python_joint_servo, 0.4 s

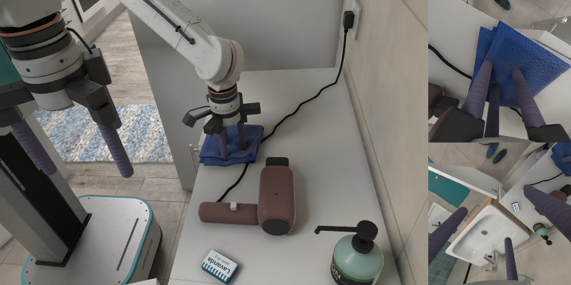R joints 152 51 38 98 -22 -107 64, 565 -348 285, 0 0 -100, 0 100 0, 116. L joints 119 -22 14 60 16 -67 82, 694 -56 24, 0 1 -100, -60 80 0, 44. Torso joints 706. Camera 818 -636 563, -21 73 -65, 98 16 -13
right.servo_j([2.646, 0.888, 0.668, 1.706, -0.382, -1.875, 1.114])
right.gripper.move(0.116)
left.servo_j([2.080, -0.377, 0.241, 1.047, 0.271, -1.168, 1.437])
left.gripper.move(0.044)
torso.move(0.706)

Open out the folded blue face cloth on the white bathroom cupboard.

right.servo_j([2.650, 0.887, 0.668, 1.705, -0.378, -1.878, 1.116])
left.servo_j([2.119, -0.322, 0.333, 1.070, 0.186, -1.202, 1.478])
left.gripper.move(0.041)
torso.move(0.704)
